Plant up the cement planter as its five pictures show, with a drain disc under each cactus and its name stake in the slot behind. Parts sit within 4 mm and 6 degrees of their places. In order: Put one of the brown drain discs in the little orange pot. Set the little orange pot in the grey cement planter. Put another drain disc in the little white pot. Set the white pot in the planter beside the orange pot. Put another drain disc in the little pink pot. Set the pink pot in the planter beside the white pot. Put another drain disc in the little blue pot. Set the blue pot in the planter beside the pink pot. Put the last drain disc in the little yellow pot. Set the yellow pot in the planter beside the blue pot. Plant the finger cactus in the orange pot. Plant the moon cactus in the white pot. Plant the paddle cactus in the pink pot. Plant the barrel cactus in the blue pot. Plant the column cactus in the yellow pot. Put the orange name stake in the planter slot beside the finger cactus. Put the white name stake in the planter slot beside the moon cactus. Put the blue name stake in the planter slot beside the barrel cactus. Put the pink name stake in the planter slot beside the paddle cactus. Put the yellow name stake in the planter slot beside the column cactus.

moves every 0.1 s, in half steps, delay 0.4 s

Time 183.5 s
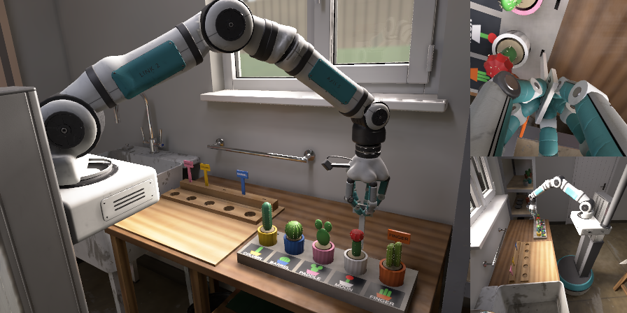C518 R578608460500600501595500531005t500485646i510496648m505506648r494507649l486494645e495491437

hold
hold
R499504501
R499510501
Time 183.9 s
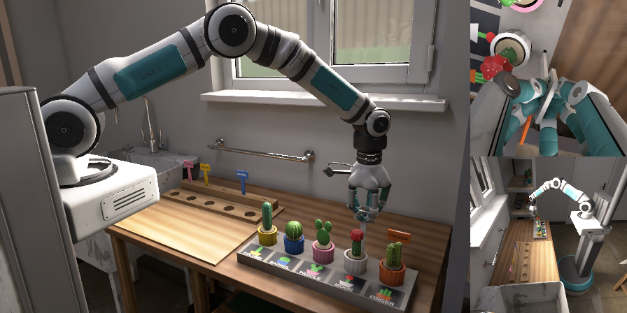C518 R578611459500600500595500531005t500485646i510496648m505506648r494507649l486494645e496492437

R500512500
R499510499
R497506500
hold
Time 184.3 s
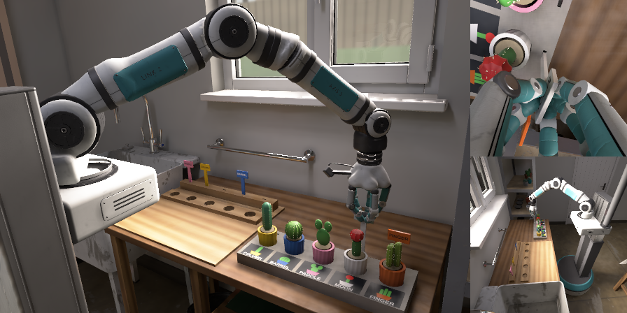C518 R578612460500600500595500531005t500485646i510496648m505506648r494507649l486494645e496493437

R497498500
hold
hold
hold
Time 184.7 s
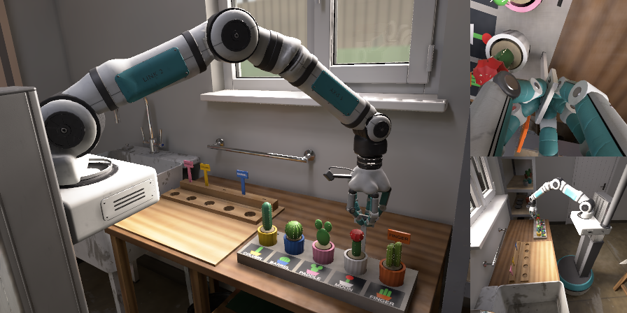C518 R579614460500600500595500531005t500485646i510496648m505506648r494507649l486494645e497495438

R496498499
R494498500
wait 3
R496510496504496498500
R494520492507494498500
R495522493506496500500
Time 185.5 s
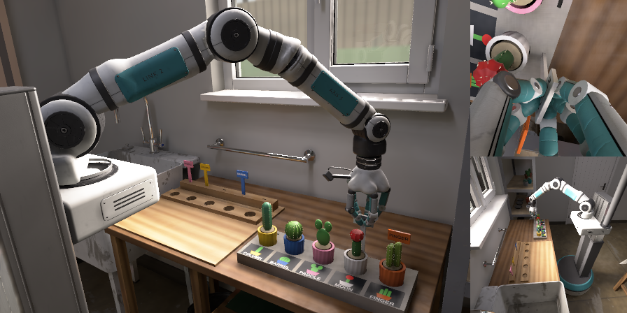C518 R578615460500600500595500531005t500485646i510496648m505506648r494507649l486494645e497495438

R497516497503498500500
R497508497
hold
hold
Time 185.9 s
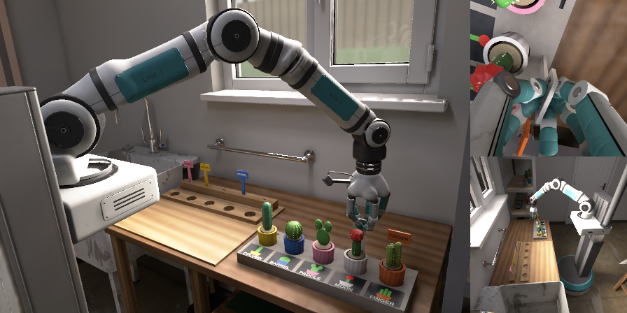C518 R578618459500600503594499533005t500485646i510496648m505506648r494507649l486494645e497495437

hold
Rt501508496i486505492m491489492r510487491l508505496
Rt500503499i495502498m497496498r503496498l503502499
Rt500499500i501500500m500500499r500500499l499500500
Rm500500499r499500499
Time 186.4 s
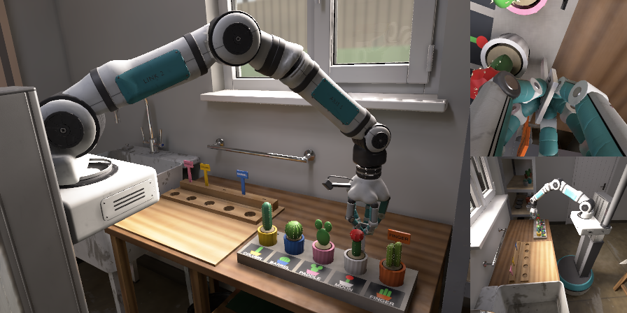C518 R578620459500600504594498534006t500485646i511497648m505506648r494507649l486494645e498496436

Rt500499499i500499499m500500498r499500498
Ri500499499r499500499l499500500
Rt500497500i502499499m501501499r498502499l497500500
Rt500493500i506497499m504505499r496505499l492499500
Rt500487500i511496499m507510499r493510498l486497500
Rt500490500m507511499r493510498l489498500
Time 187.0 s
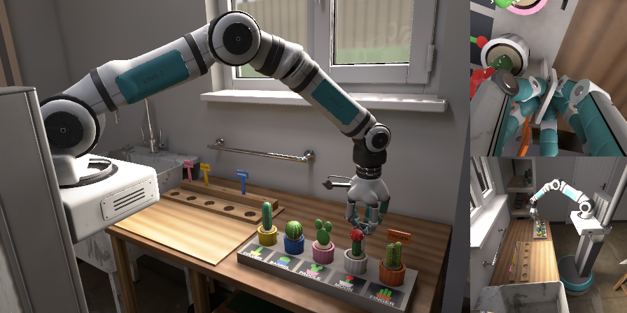C518 R578620459500600504594498534010t500483646i513496648m507508648r493509649l484493645e498496436

Rt500496501r495507499l494499501
Rt500502501i503499500l500500501
Rt500504500l502501501
Rt500504500l503501500
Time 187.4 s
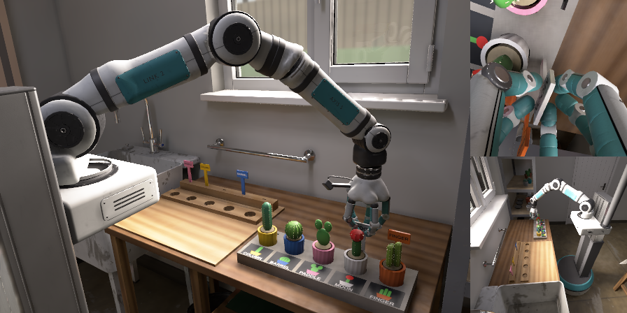C518 R578620459500600504594498534026t500473646i519493647m511514647r489515647l476491645e498496436

Rt500502500l503501500
Rl503501500
hold
hold
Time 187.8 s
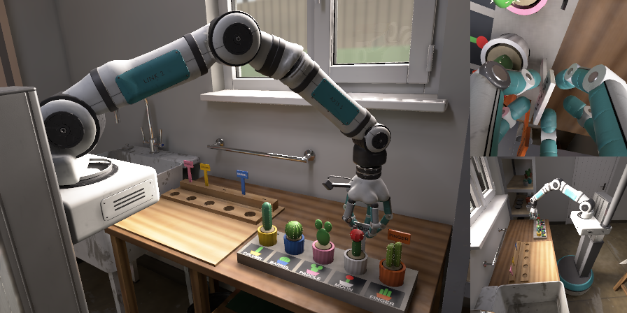C518 R578620459500600504594498534035t500474646i524492647m514520646r485520646l473491646e498496436

hold
hold
R497474500t500496500i503499500m502503500r498503500l496499500
R495452506t500495500i505499500m503504500r497504500l495498500
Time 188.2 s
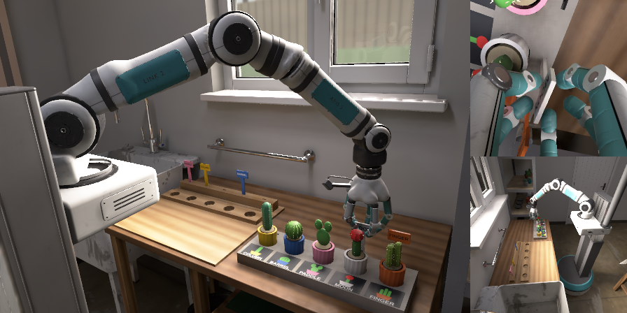C518 R578620459500600504594498534034t500475647i524492647m515520647r485520646l476492646e498496436

R479448529i504499500
R458458557
R445474577l499500500
R440488586
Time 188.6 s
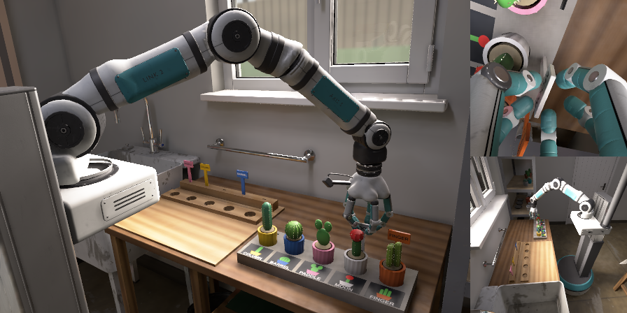C518 R578616459501600504594498534037t500473647i525492647m515521646r485521646l475492646e497495436

R438492587
R438492587
R438494587499502501500
R440494586
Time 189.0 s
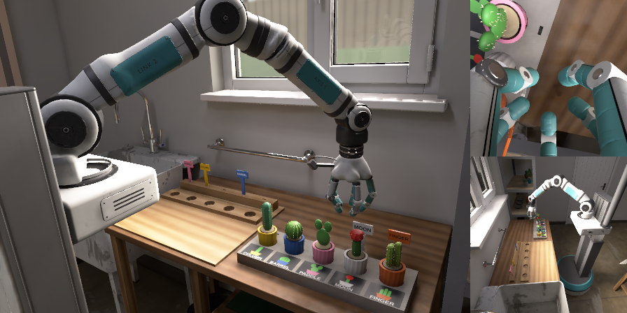C518 R569609472501600504594498534044t500470647i528491647m517524647r482524646l472491646e491486441

R440494586
R438492587
R438492587500500500500
R440494586
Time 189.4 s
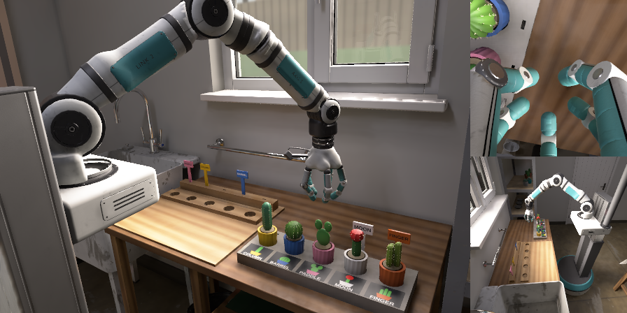C518 R555608492500600503594499533044t500470647i528491647m517524647r482524646l472491646e485482451

R440494586500502500500
R440494586
R441494587
R443494586499500501500
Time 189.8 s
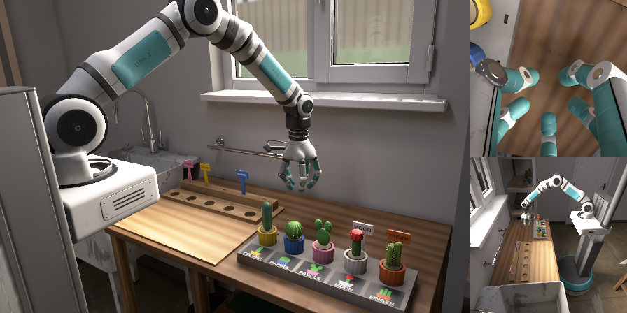C518 R542607511501600502594499533044t500470647i528491647m517524647r482524646l472491646e478481460

R441494584
R440492586
R440494586
R441494584500502500500
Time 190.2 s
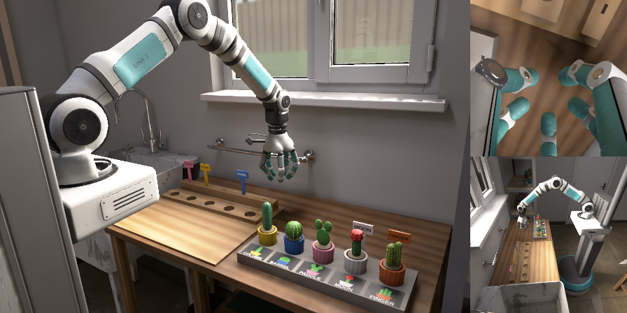C518 R528606531501600502595499532044t500470647i528491647m517524647r482524646l472491646e471482469

R441494584
R441494584
R445498580
R452506570
